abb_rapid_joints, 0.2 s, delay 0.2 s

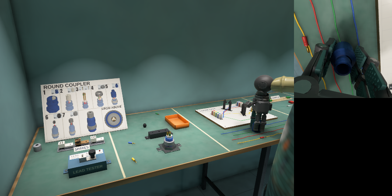R joints 99 105 75 115 85 86 -28, 450 -687 32, -1 0 -100, 63 -77 -1, 39. Torso joints 585. Camera 127 358 496, 72 -62 -31, -65 -76 -2
MoveAbsJ [99.2,104.7,75.0,114.9,85.0,86.0,-28.5], vmax, fine, tool0;
g_MoveTo 39.3;
Set_torso [584.9];

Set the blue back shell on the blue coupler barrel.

MoveAbsJ [99.5,103.9,79.6,116.1,87.2,90.5,-34.5], vmax, fine, tool0;
g_MoveTo 29.8;
